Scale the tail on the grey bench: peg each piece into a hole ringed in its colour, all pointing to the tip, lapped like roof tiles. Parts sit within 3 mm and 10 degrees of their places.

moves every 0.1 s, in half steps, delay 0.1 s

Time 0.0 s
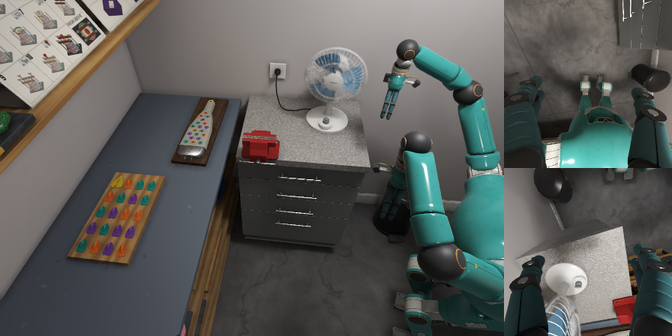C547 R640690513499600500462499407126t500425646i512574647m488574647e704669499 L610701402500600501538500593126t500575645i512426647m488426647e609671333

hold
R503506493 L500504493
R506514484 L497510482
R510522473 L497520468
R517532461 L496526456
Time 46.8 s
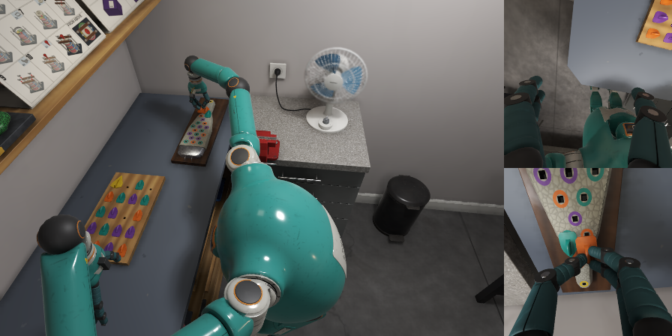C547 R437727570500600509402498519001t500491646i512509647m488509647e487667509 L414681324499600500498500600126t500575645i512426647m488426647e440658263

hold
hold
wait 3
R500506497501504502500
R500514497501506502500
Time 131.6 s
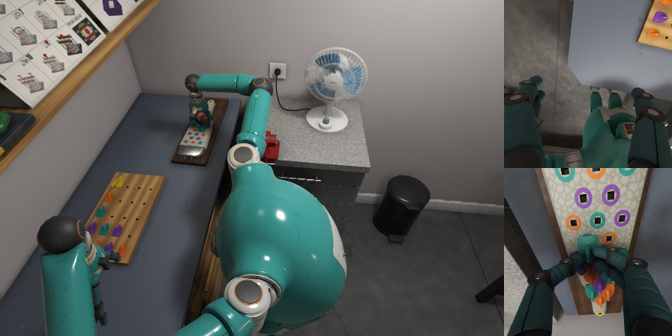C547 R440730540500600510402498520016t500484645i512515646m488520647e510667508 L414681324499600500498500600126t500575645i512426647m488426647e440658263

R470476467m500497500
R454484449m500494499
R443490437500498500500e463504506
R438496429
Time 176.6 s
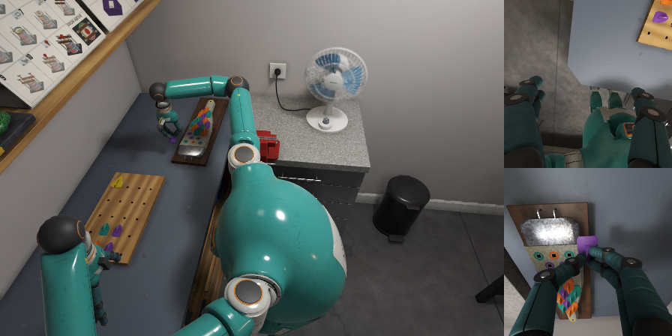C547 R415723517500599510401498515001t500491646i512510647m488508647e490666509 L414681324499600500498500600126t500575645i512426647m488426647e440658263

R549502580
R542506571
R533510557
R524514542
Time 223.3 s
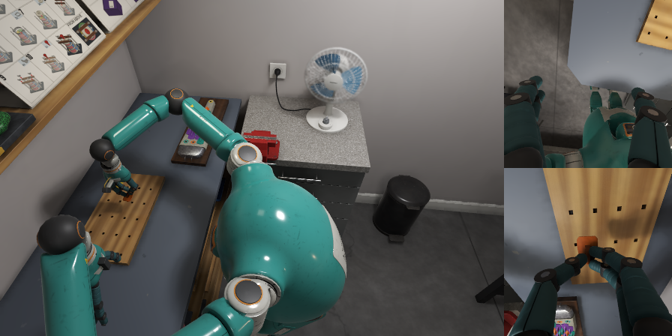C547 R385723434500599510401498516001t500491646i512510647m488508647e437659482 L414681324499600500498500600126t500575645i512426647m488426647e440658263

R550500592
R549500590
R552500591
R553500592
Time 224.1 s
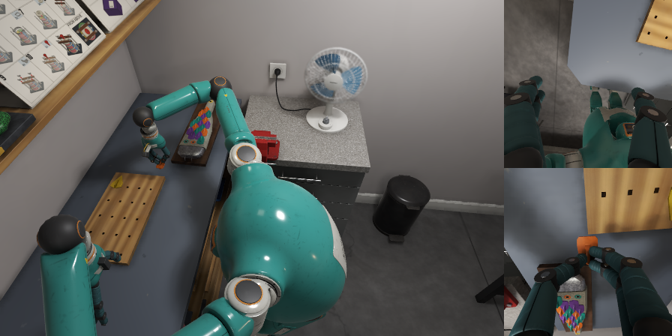C547 R408723475500599510401498516001t500491646i512510647m488508647e473664506 L414681324499600500498500600126t500575645i512426647m488426647e440658263

R550500592500500497500
R550500592e573516510
R550500592e571520507
R548500589
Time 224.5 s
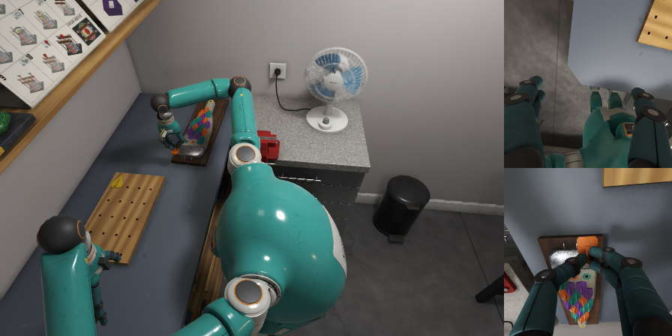C547 R421723498500600510401499516001t500491646i512510647m488508647e495668510 L414681324499600500498500600126t500575645i512426647m488426647e440658263

R546504583
R540506574
R533510560
R524514544
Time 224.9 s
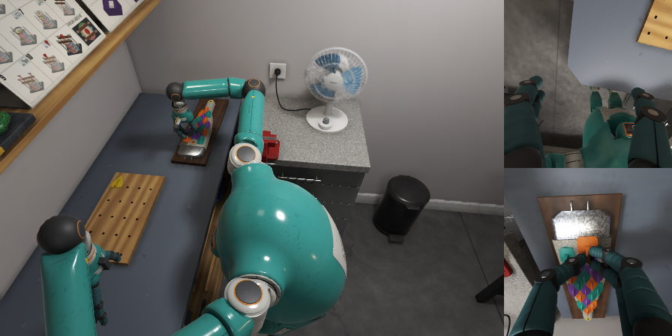C547 R429724514500600510401499516001t500491646i512510647m488508647e504669509 L414681324499600500498500600126t500575645i512426647m488426647e440658263

R513514525
R505512511
hold
R500502500
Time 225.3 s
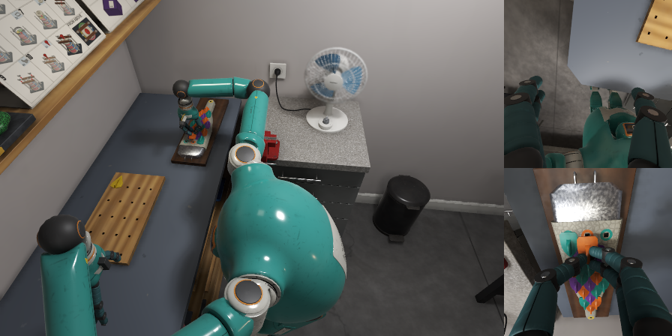C547 R433727521501599510401499516001t500491646i512510647m488508647e507670509 L414681324499600500498500600126t500575645i512426647m488426647e440658263

hold
hold
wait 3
R500508500e501508502
R500516500
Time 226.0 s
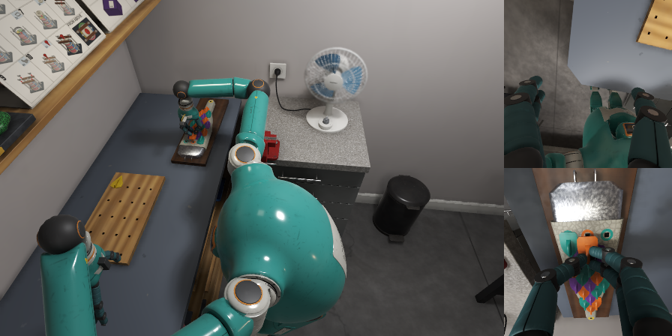C547 R433727520500599510401499516001t500491646i512510647m488508647e507670509 L414681324499600500498500600126t500575645i512426647m488426647e440658263

R498518501503498500500
R500518500
R500518500
R500516500
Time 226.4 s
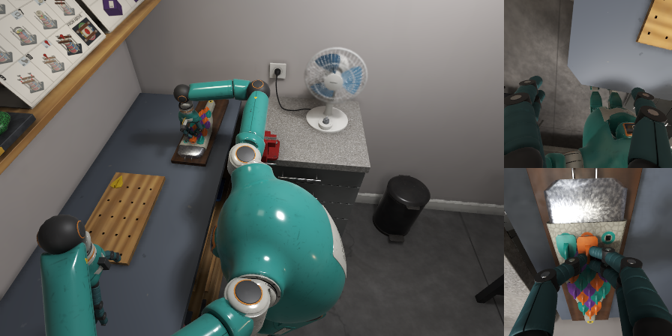C547 R433732521500599512401499515001t500491646i512510647m488508647e507671509 L414681324499600500498500600126t500575645i512426647m488426647e440658263

R500512500
R500508500
hold
hold
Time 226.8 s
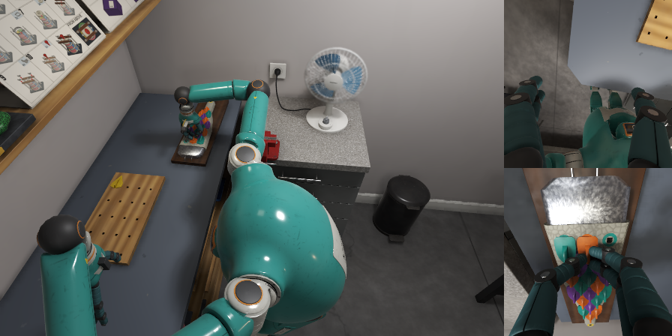C547 R433733521500599512401498515001t500491646i512510647m488508647e507670509 L414681324499600500498500600126t500575645i512426647m488426647e440658263

hold
R500502500t500503499i500498499m500497499
Rt500501500i500499500m500499500
R500500500t500498500i500502500m500502500
Rt500497500i500503500m500503500
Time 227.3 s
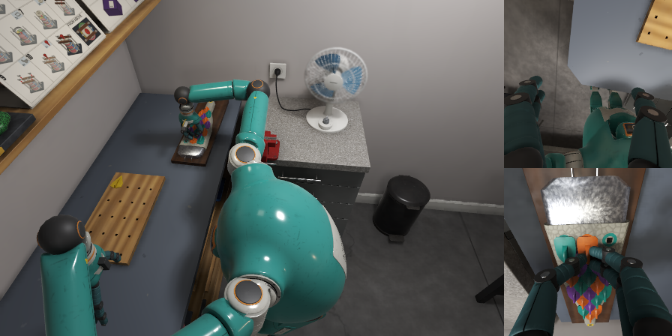C547 R433733521500599512401498515002t500490646i512510647m488508647e507670509 L414681324499600500498500600126t500575645i512426647m488426647e440658263

Rt500496500i500504500m500505500
Rt500494500i500505500m500508500
Ri500503500m500508500
Ri500501500m500509501
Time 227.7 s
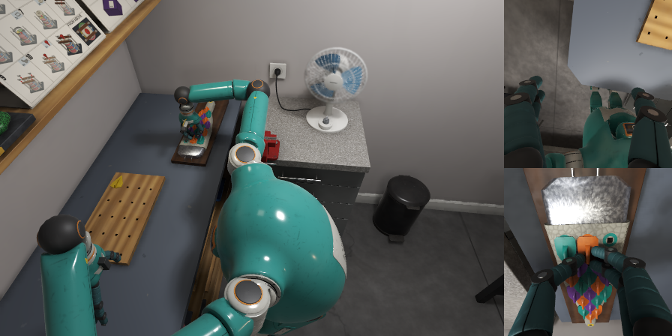C547 R433733521500599512401499515010t500485646i512515647m488510646e507670509 L414681324499600500498500600126t500575645i512426647m488426647e440658263

R497496500t500500499m500509501
R497488500m500509502
R493480493m500509502
R485474479m500501501
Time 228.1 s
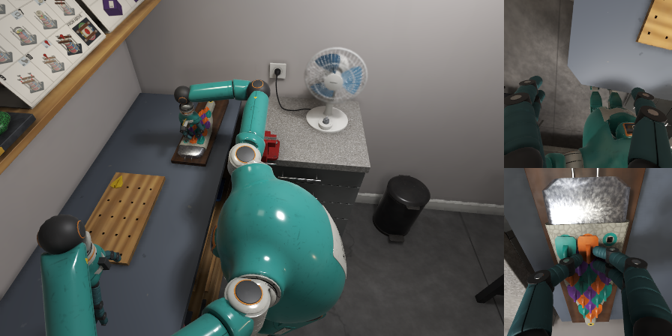C547 R433732520500599512401499515014t500484645i512515647m488516646e507670509 L414681324499600500498500600126t500575645i512426647m488426647e440658263

R474476460m500497500
R461484442m500496500
R451492427
R447496418
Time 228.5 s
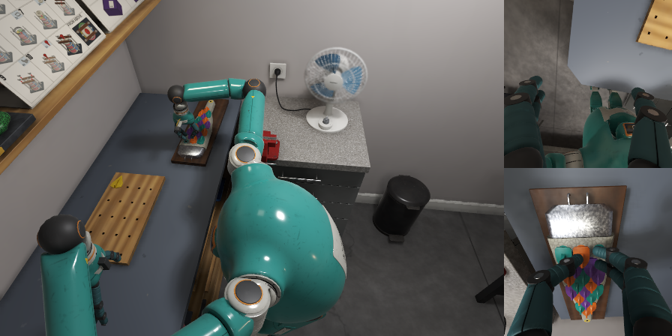C547 R426727510500599512401498515014t500484645i512515647m488516647e498668510 L414681324499600500498500600126t500575645i512426647m488426647e440658263

R445498414
R443498413498500501500
R442500411
R443500413
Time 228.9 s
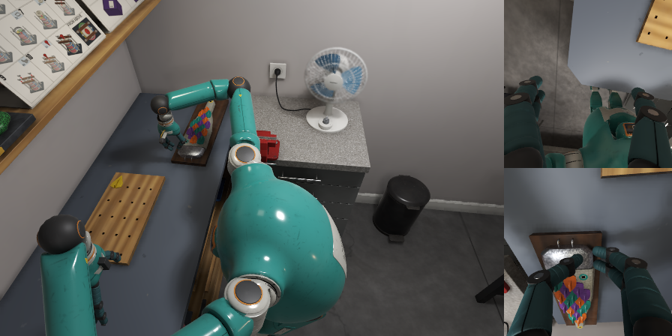C547 R415726493500599512401499515014t500484645i512515647m488515647e486666509 L414681324499600500498500600126t500575645i512426647m488426647e440658263

R443500413e415486477
R443500413e415482469
R442498414
R445500414
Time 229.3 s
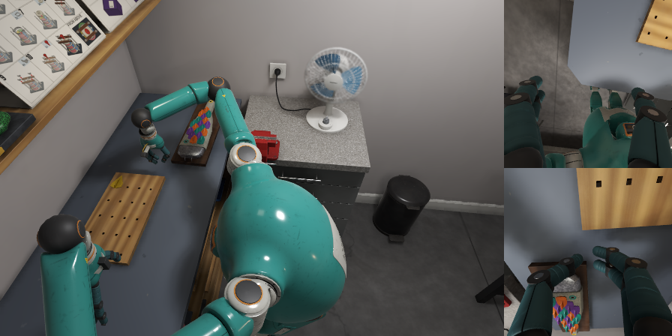C547 R402726474500599512401499515014t500484645i512515647m488515647e467663504 L414681324499600500498500600126t500575645i512426647m488426647e440658263

R443500413
R443500413
R443500413
R443500413498500501500e428494436
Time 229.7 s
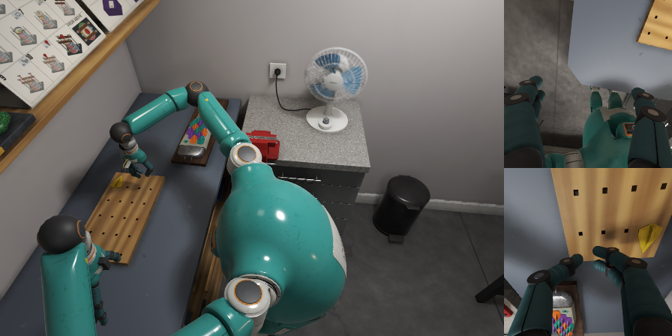C547 R388726452501599511401499515014t500484645i512515647m488515647e444662490 L414681324499600500498500600126t500575645i512426647m488426647e440658263

R443500415e432496431
R442500414e437500427
R443502413e440504422
R443500413e445508419
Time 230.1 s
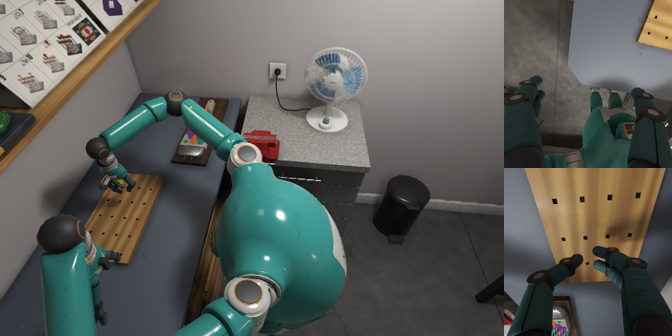C547 R375726432501599511401499515014t500484645i512515647m488515647e429662473 L414681324499600500498500600126t500575645i512426647m488426647e440658263

R443498413e448508412
R443498413e455510405
R443500413e460514398
R442502414
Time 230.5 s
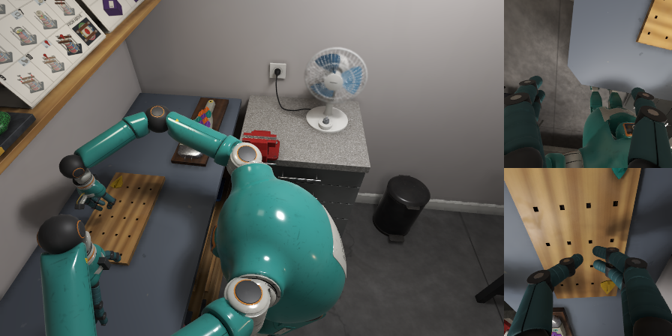C547 R364726415501599511401499515014t500484645i512515647m488515647e420663457 L414681324499600500498500600126t500575645i512426647m488426647e440658263

R444506417
R450514425
R459520441
R470528457
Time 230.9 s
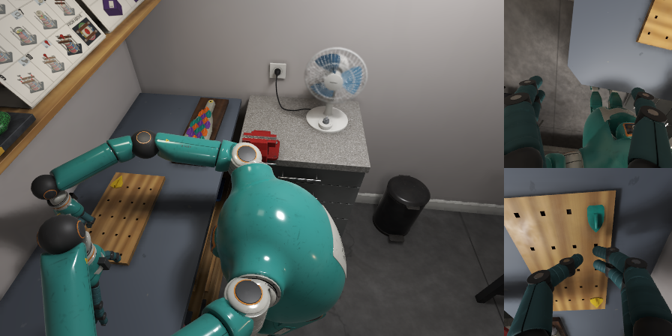C547 R353727396501599511401500515014t500484645i512515647m488515647e414670432 L414681324499600500498500600126t500575645i512426647m488426647e440658263

R483528475
R490522490
R496514498
hold
